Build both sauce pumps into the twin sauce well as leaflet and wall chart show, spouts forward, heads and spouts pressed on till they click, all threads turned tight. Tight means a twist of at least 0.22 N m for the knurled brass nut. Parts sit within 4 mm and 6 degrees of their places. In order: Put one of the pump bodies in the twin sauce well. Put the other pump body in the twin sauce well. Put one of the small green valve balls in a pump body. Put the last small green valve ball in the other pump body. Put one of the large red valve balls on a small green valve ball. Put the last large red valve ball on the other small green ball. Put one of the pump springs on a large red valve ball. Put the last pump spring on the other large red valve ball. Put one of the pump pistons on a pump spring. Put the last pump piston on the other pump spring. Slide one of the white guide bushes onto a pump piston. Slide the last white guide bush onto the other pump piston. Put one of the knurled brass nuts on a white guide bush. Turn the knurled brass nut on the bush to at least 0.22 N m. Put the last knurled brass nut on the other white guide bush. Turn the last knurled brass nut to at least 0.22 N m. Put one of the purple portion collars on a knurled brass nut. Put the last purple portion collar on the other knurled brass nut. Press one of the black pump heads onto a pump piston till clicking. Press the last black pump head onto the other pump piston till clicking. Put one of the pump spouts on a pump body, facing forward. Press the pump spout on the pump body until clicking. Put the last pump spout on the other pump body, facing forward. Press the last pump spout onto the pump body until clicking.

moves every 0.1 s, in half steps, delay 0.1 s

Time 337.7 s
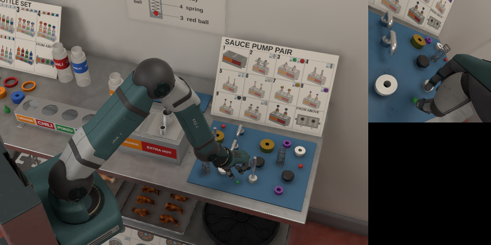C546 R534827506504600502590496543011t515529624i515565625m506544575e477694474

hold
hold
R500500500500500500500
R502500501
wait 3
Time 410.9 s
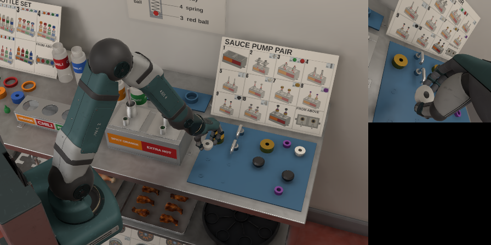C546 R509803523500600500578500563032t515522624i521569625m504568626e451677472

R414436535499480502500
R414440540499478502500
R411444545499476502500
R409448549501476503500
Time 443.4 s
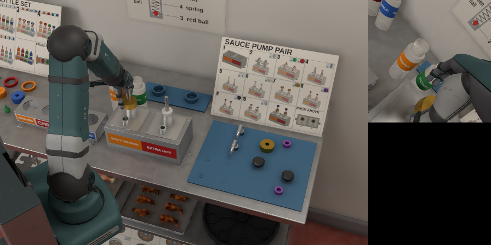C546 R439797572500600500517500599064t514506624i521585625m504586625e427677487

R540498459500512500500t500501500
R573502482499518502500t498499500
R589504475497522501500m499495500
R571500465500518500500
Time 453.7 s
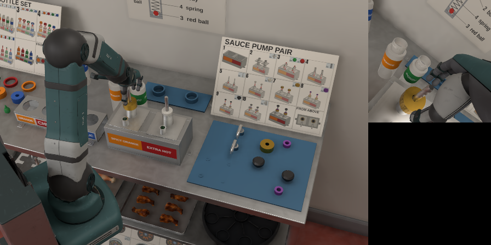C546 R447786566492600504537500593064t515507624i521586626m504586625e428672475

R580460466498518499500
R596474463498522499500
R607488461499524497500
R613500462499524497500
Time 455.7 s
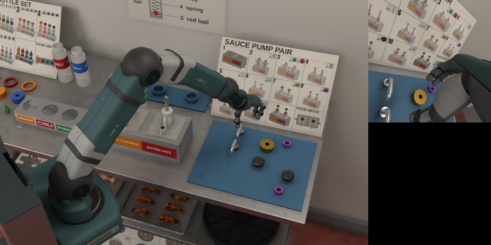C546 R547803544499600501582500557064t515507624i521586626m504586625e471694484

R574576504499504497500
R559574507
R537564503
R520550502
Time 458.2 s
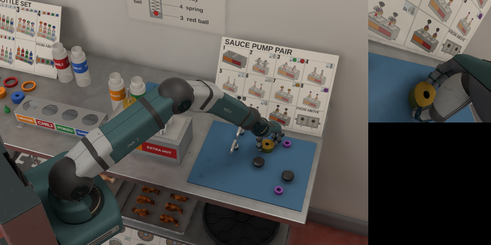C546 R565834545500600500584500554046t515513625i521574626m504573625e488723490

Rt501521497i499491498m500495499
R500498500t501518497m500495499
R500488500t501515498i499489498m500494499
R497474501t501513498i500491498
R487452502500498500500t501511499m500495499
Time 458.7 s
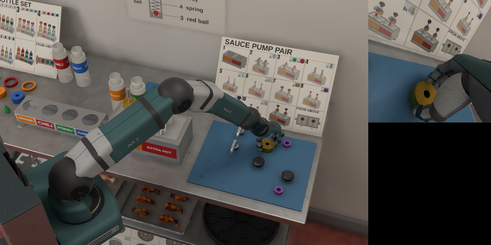C546 R565834545500600500584500554042t515517624i521574626m504573625e488723490

R472434504500496500500t501510499i500492499
R451422504500494500500i500493499m500496499
R434418505500492500500t500510499
R423420506500492500500
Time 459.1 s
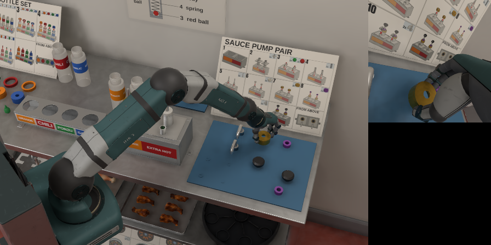C546 R560822546500600500583500556043t515515625i521574626m504572625e483712489

R418424510499490502500m500497499
R416426509499490502500i499494499
R413428509499488502500t500510499
R411428510499488502500
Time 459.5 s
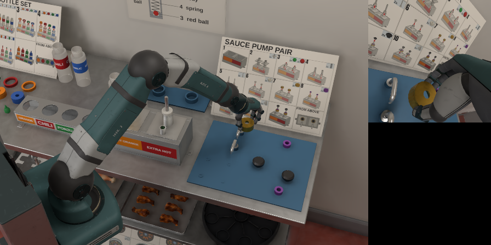C546 R544806548501600500579499562043t515515625i521574626m504572625e471696486

R408430511499488502500
R408434511499488502500t500509499
R406436510499486502500
R405436512499486502500
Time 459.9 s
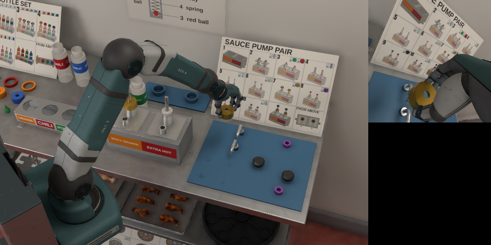C546 R526793549501600500573499568043t515515625i521574626m504572625e457683481

R402438512499484502500
R401442511500484500500
R398446512499482502500
R397450514499482502500
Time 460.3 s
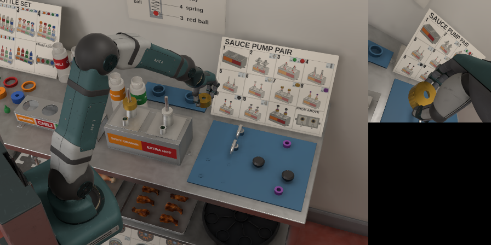C546 R507780551501600500565499576043t515515625i521574626m504572625e444675474

R397456514499482502500
R402472512499482502500
R412490511499484502500
R438512510500488500500
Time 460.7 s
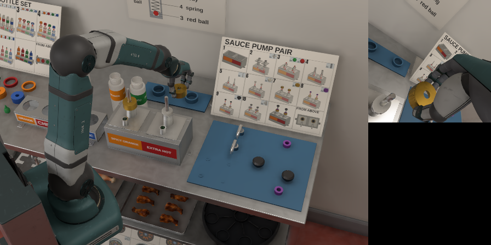C546 R487772553501600500555500584043t515515625i521574626m504572625e433670466

R464528507500492500500
R482540503
R492538502
R496524502
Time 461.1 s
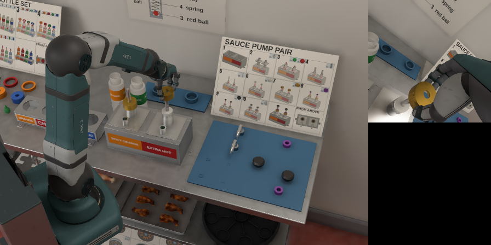C546 R478777555501600500549500587043t515515625i521574626m504572625e432670467

hold
hold
hold
hold
R502504501
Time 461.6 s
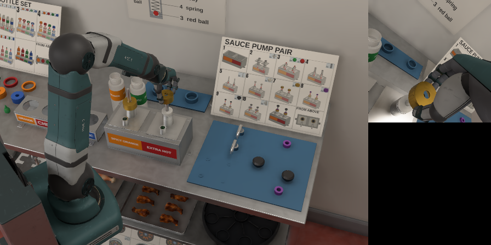C546 R478780555500600500549500587043t515515625i521574626m504572625e433671469

R503510499
R503514499
R500514500
R500514500
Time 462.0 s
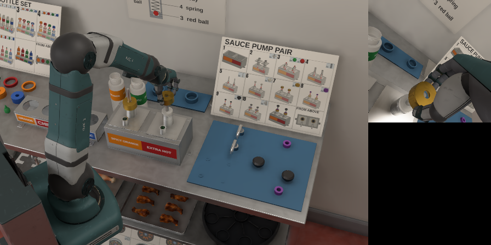C546 R478782555500600500549500587043t515515625i521574626m504572625e434671470

R500518500
R500530500
R500538500
R500538500
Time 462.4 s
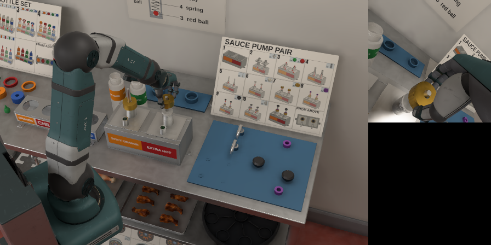C546 R478786555500600500549500587043t515515625i521574626m504572625e435672473

R499532497
R499524497
R500518500
R502512501
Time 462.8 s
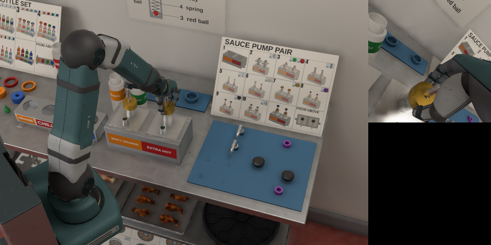C546 R478793555500600500549500587043t515515625i521574626m504572625e438674477

R500510500
hold
R500502500
hold
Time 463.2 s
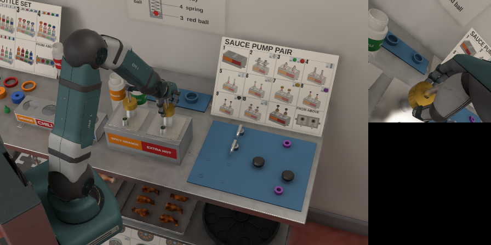C546 R478795555500600500549500587043t515515625i521574625m504572625e439675478

hold
Rt500507499i500496499m500499500
Rt500502500i500499500
Rt500499500i500501500m500501500
Rt500497500i500503500m500503500
Rt500495500i500505500m500505500
Rt500491500i500512500m500513500
Rt500495500i500509500m500511500
Rt500498500
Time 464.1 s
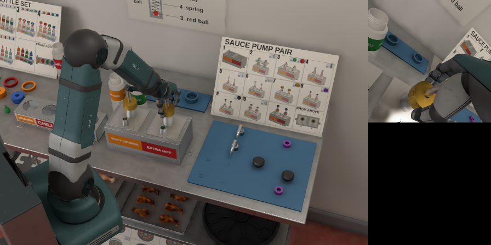C546 R478795555500600500549500587054t515510625i521580626m503578625e439675479

hold
hold
Rm501500500
R504502509
R501504522
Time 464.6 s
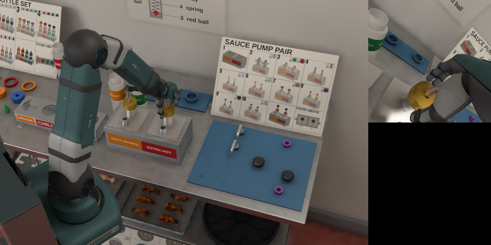C546 R478795555500600500549500587063t515508625i521586625m504586625e439675479

R478504538500492500500
R452502542500486500500t501501500
R441502498500488500500t502505500
R453502449
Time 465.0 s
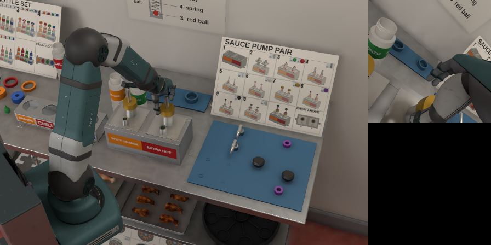C546 R473796562500600500544500590064t514507625i521586625m504586625e438677482

R499498439502506501500
R550500458500516500500
R576502461499522502500m499498500
R577502452499522502500m498494500
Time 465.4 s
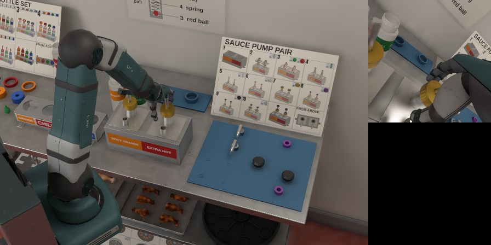C546 R475796552500600500549500587064t515509624i521586625m505590625e437674477

R563500491t500499500
R545500545500502500500i499495500m500499500
R503502562498492499500i500498500
R458502545500484500500
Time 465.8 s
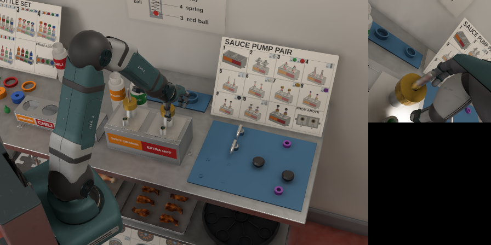C546 R485796554500600500555500584062t515508624i521585625m504585625e441676479

R431498538501482498500t502501500
R429498542503482499500t505504500
R435500504500488500500t505506501i500501500
R450500450t502504500
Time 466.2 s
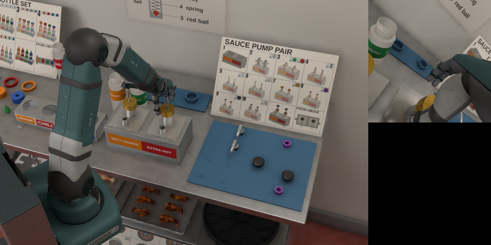C546 R473796562500600500544500590063t515507624i521585625m504585625e439677482

R497498438502506501500t500501500
R550500458500516500500
R576504461499522502500t499499500
R575502451499522502500
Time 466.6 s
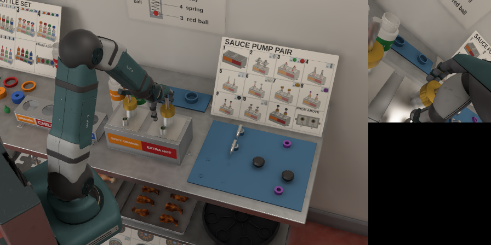C546 R475796552500600500549500587064t516509624i521586625m505589625e437674477

R563500491i499497500m499496500
R547500546498502499500i499495500m500499500
R503502562498492499500i500498500
R456502544500486500500m500501500
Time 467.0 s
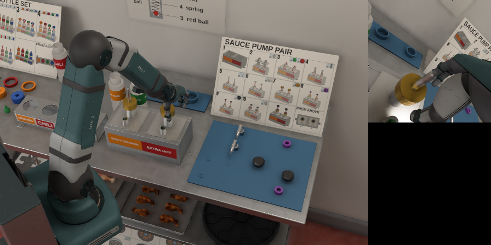C546 R485796554500600500554500584062t515508624i521585625m504585625e442676479

R429498537503482499500
R429498542501482498500
R437500505500486500500t504505501
R452500451
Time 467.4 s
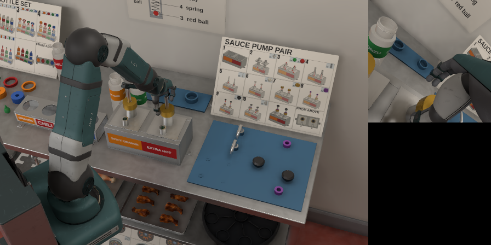C546 R473797562500600500544500590063t515507624i521585625m504585625e439677483

R499498439502506501500t500501500
R549500457502516501500
R576504461499522502500
R575502451499522502500m499494500
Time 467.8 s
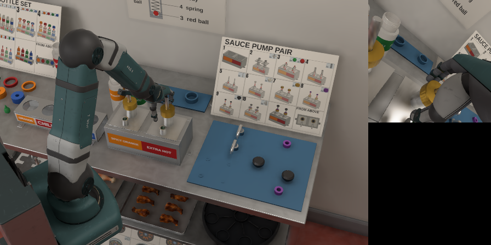C546 R475797552500600501549499587064t515509624i521586625m505590626e437674478

R564500489i499497500
R546500543500502500500i499495500m500499500
R503502562498492499500i500499500
R455502545500486500500
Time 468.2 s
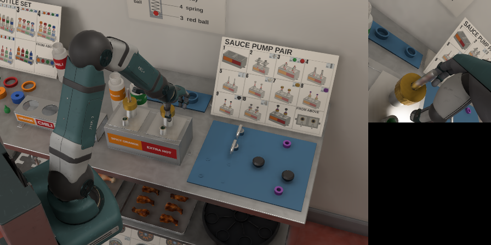C546 R485797554500600500555500584061t515509624i521585625m504585625e442676479

R431498538501482498500
R429498542501482498500t505503500
R438500503500488500500t505505501
R450500450
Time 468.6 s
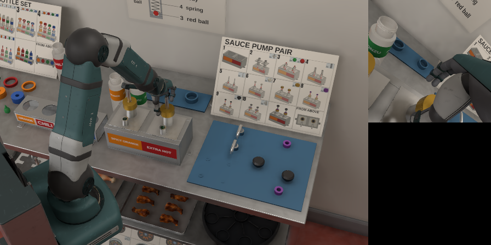C546 R473797562500600500544500590063t515507624i521585625m504585625e439677483

R497498438502506501500t500501500
R549500459500516500500
R576504461499522502500t499499500
R578502451499522502500t499499500
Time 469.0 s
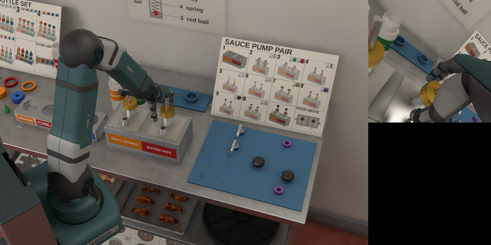C546 R475797552500600500549500587063t516509624i521585625m505589626e437674478

R564500489m499496499
R545500545500502500500i499495500m500499500
R502504564498492499500i500499500
R455502545500486500500
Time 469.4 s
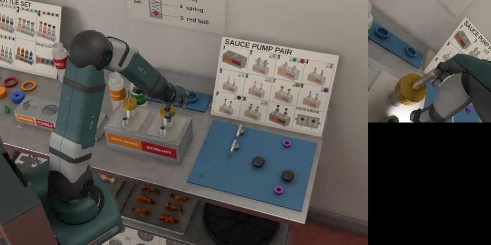C546 R485797554500600500555500584061t515508624i521585625m504585625e442676479

R431496538501482498500
R430498540501482498500t505504500
R438502503500488500500t505506500
R452500451t502504500
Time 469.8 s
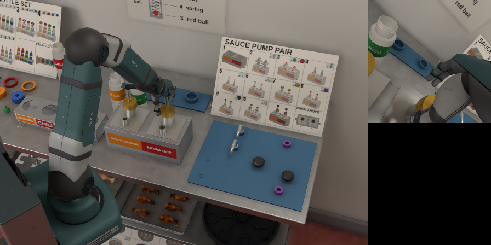C546 R473797562500600500544500590063t515507624i521585625m504585625e439677483

R499496439502506501500t500501500
R549500459500516500500t499499500
R574504460499522502500
R572502445499522502500
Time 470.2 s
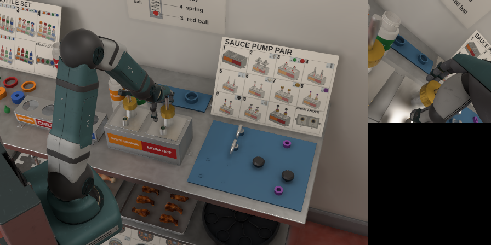C546 R475797552500600500549500587063t516509624i522585625m505589626e437675478

R544500452500514500500m499496499
R520500477i499494500m500499499
Ri499496500m500501500
R505500499i499499500m500501500
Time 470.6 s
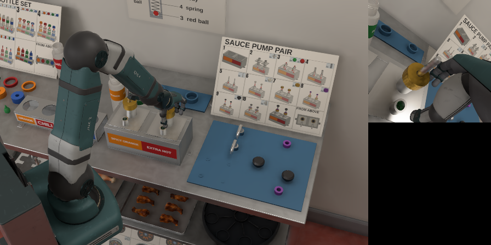C546 R482797545500600500556500583061t515508624i521585625m504584625e440674475

hold
Ri500501500
R511500520
R528500556500498500500
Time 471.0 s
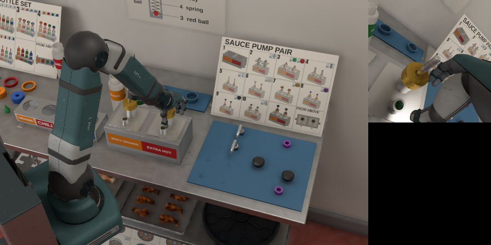C546 R482797545500600500556500583062t515508624i521585625m504585625e440674475

R514500571500494500500
R472500555500488500500
R435498540500482500500
R425498544501480498500
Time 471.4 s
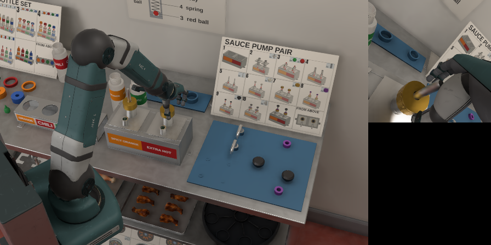C546 R482797557500600499551501586065t511505624i521585625m504585625e442677481

R431500527502484501500t505505501
R439502473502492501500t504506501
R471498439502502501500t501502500
R526498448500512500500
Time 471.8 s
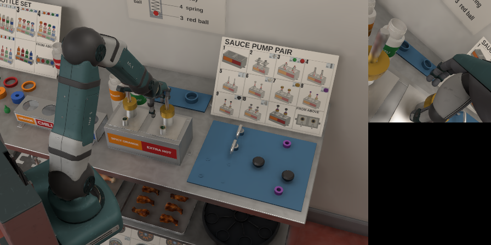C546 R469798557500600500543500590061t516509625i521585625m504585625e437676481

R566502462499518502500t499499500
R579504452499522502500m499496500
R569500466500518500500m499494500
R558500520i499494501m500498501
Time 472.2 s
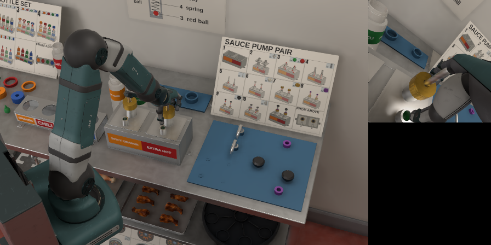C546 R480797548500600500554500584065t515508624i521590625m504586625e439674477

R527502560498496499500
R478504554498488499500i500499500m500501500
R440498539500484500500
R426496543502482501500i500501500
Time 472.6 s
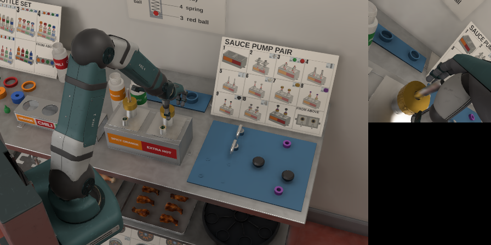C546 R481798557500600500551500586065t512505624i521584626m504585626e442677481

R432500525500484500500t505505500
R441502475500490500500t504506500
R473500440502500501500t501502500
R526498448502512501500t499500500
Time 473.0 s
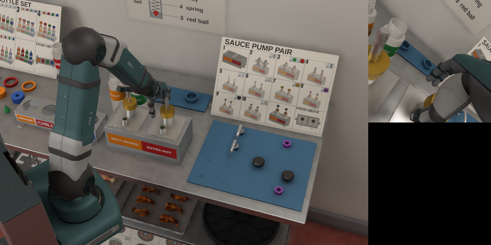C546 R469798557500600500543500590061t516509624i521586626m504585625e437676481

R566502462500520500500
R579504452499522502500m499496500
R569500466500518500500
R558498520500508500500i499495500
